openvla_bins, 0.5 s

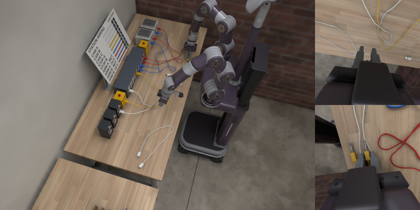R 240 -368 2029, -11 77 62, -96 -25 15, 20. L 26 -15 1620, -21 46 86, 29 -81 51, 24. Base. Camera 1551, 0 -53 -85

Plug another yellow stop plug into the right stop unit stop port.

128 127 128 128 128 128 0 128 128 128 128 128 128 64 128 128 128
